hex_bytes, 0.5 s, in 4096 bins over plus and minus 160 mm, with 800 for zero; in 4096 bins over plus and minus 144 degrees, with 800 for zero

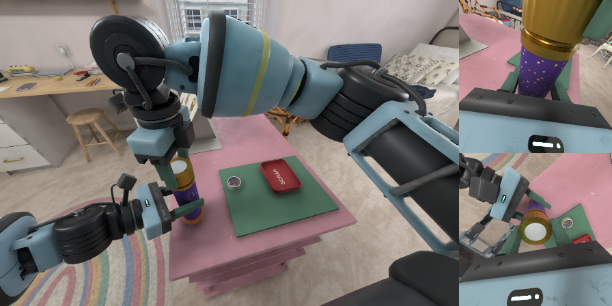R -107 242 214, 1 100 0, 16 0 99, 57. L -93 343 223, 80 25 55, 57 1 -82, 54. Base. Head -15 42. Camera 435, 0 67 74, 100 0 0

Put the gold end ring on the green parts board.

7FF7FE8037FE801A185F7800800800800800800978800800800800800
